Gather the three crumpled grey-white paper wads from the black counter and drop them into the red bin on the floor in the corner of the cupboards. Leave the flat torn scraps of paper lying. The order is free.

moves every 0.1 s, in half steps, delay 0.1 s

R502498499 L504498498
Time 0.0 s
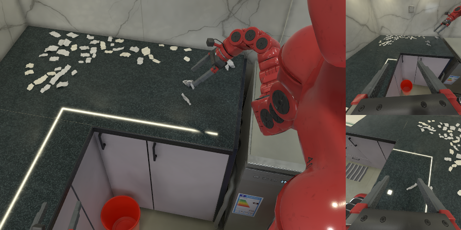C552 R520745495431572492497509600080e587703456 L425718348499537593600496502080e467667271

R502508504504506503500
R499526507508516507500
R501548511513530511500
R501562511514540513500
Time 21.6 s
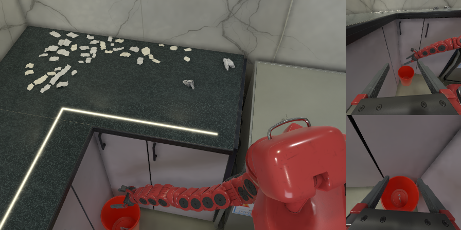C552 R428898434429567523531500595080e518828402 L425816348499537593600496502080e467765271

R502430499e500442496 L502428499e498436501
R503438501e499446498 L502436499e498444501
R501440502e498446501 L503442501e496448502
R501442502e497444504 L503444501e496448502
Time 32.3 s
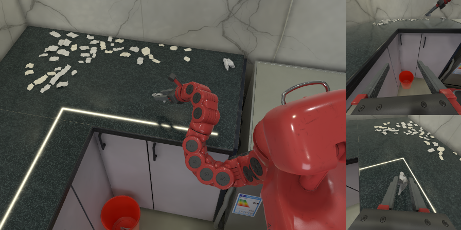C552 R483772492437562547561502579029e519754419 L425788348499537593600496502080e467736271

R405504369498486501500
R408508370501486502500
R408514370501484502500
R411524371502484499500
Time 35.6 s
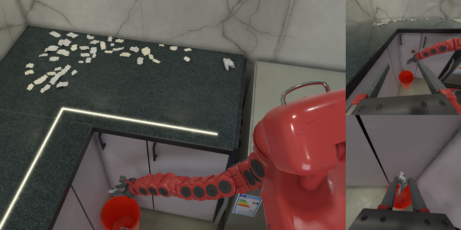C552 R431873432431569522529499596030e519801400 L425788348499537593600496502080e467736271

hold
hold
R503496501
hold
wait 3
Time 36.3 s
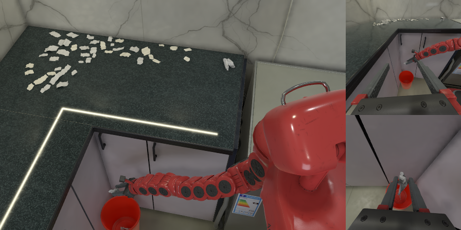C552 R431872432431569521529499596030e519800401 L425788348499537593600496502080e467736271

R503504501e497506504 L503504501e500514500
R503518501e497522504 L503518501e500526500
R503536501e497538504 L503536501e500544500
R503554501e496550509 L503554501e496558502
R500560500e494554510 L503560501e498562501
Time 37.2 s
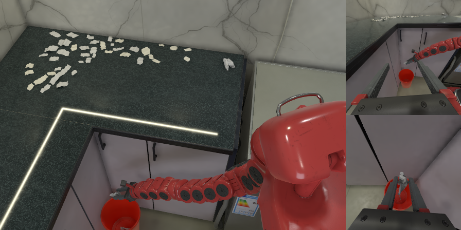C552 R431884432431569522529499596030e519811402 L425799348499537593600496502080e467748271

R503542501e497546504 L502542499e498546501
R503546501e499548503 L502546499e498550501
R503550501e499552503 L503550501e498554501
R502550499e498554501 L503550501e498558501
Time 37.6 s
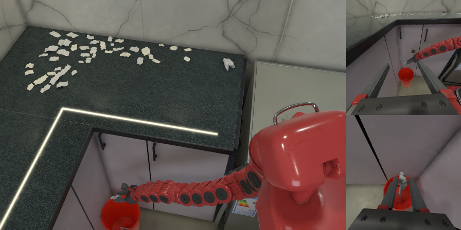C552 R431891432431569522529499596030e519818402 L425807348499537593600496502080e467755271

R503546501e498552501 L503548501e499552503
R503542501e499552498 L502544499e498550501
R503534501e502548492 L502536499e498544501
R502522499e499536494
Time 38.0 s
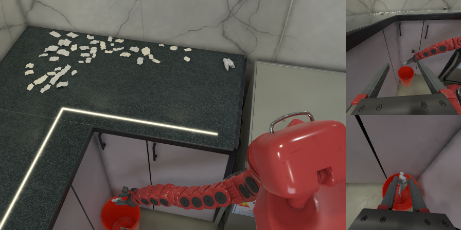C552 R431899432431569522529499596030e519826402 L425814348499537593600496502080e467763271

Re500520496
hold
R501498502
hold
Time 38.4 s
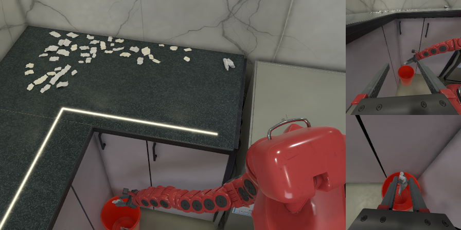C552 R431902431431569521529499596030e519830400 L425817348499537593600496502080e467766271

hold
hold
R503498501500500500540
R503498501500500500540
R503498501500500500540
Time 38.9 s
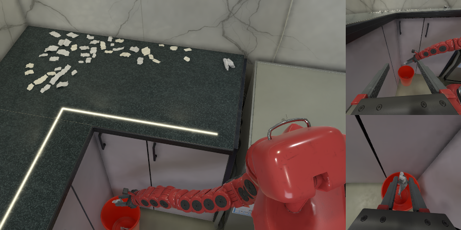C552 R431902432431569521529499596030e519830401 L425817348499537593600496502080e467767271

R501496502500500500540
R500496500500500500531
hold
R502498499
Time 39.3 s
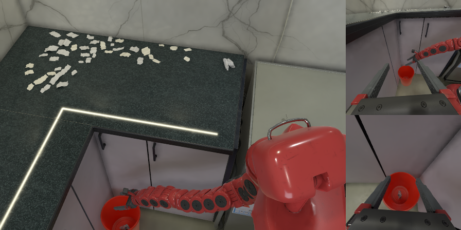C552 R431902432431569521529499596078e519830401 L425818348499537593600496502080e467767271

hold
hold
hold
R503496501
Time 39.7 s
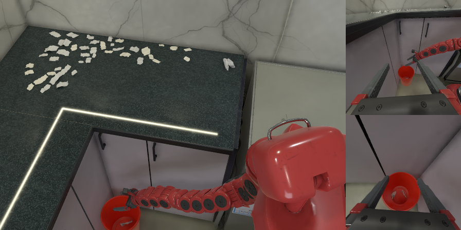C552 R431902432431569521529499596080e519830401 L425818348499537593600496502080e467767271

R503490501 L501490502
R503478501e499480503 L501478502e496484502
R503462501e497462504 L503462501e496466502
R501442502e497442506 L503444501e496448502
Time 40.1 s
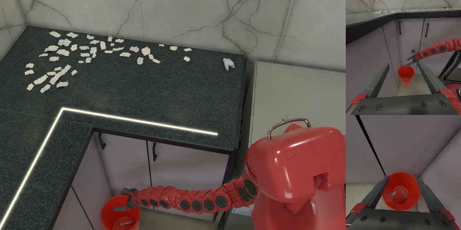C552 R431902432431569521529499596080e519830400 L425817348499537593600496502080e467766271

R503428501e498434501 L503430501e498436501
R503418501e499430494 L503418501e498426501
R503418501e499430494 L502418499e498426501
R500424500e499432498 L502424499e498430501
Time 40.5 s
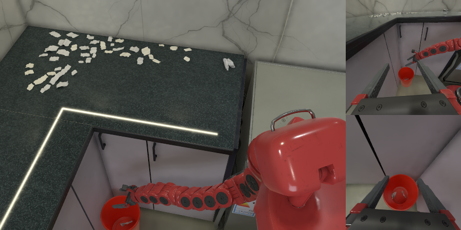C552 R431892432431569521529499596080e519821400 L425808348499537593600496502080e467757271

R502432499e498436501 L502432499e496436502
R502442499e497442504 L503440501e496444502
R502442499e499442503 L503440501e498446501
R502438499e497440504 L503438501e498442501
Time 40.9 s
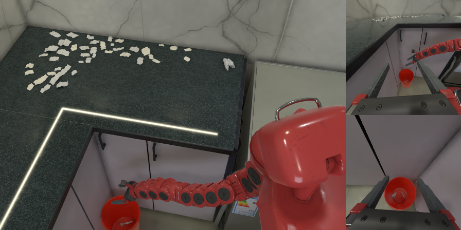C552 R431882432431569522529499596080e519811399 L425797348499537593600496502080e467746271

R503434501e499436503 L502434499e498440501
R503434501e498434505 L502436499e496440502
R502444499e498440508 L503442501e494446501
R502458499e496448514 L503456501e495458503
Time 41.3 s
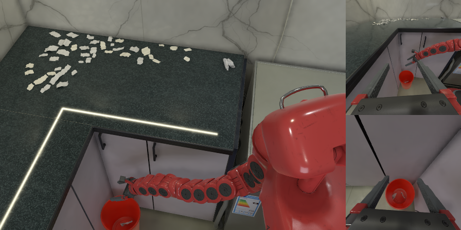C552 R431872432431569522529499596080e519802399 L425788348499537593600496502080e467737271

R503474501
hold
hold
hold
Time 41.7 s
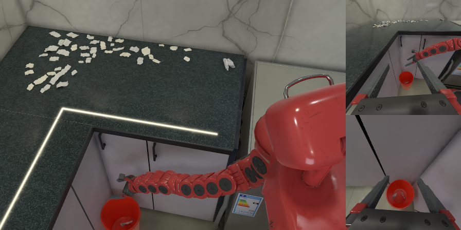C552 R431868432431569521529499596080e519796401 L425783348499537593600496502080e467732271

R500488500
R496460500501504502500
R494424501503508501500
R503388505503516501500e496468420
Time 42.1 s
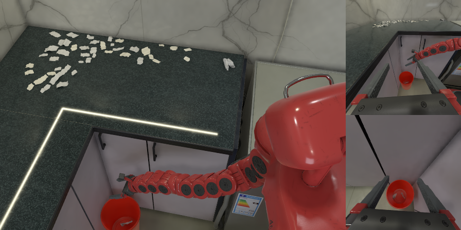C552 R431866432431569522529499596080e519795400 L425783348499537593600496502080e467732271

R515364510504520500500e494452408
R526354515504524500500
R532348517504524500500
R534346516504522500500
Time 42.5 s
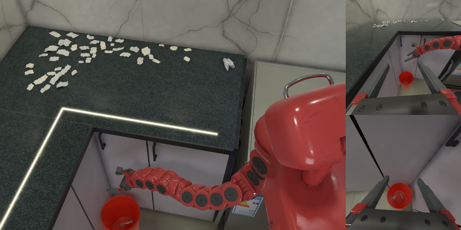C552 R431848432432568528536498593080e519790387 L425783348499537593600496502080e467732271

R537348514502522499500
R540348515502522499500e487430446
R542348516502522499500
R546350518503522501500
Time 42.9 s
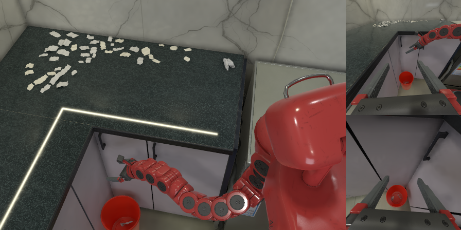C552 R436825435435567536545496589080e518779376 L425783348499537593600496502080e467732271

R549352524503522501500e487440471
R556356529501524502500
R559358534501524502500
R566362547499526503500
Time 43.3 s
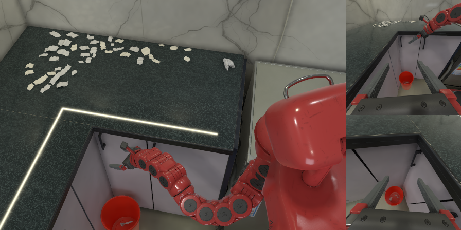C552 R443803438439566543555496584080e516769371 L425783348499537593600496502080e467732271

R574370558500528504500e472434506
R582384574500530504500e472430515
R591402585499530503500
R598420599499530503500
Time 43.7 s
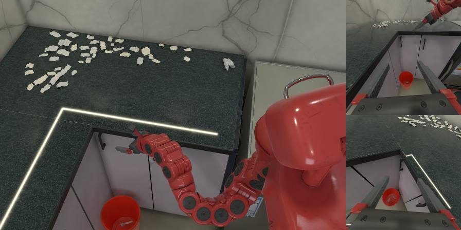C552 R453783446443565551565497576080e513760371 L425783348499537593600496502080e467732271

R602436606498530501500e480456560
R607452615498530501500e486456567
R609462619498530501500e491462573
R610472618499530503500
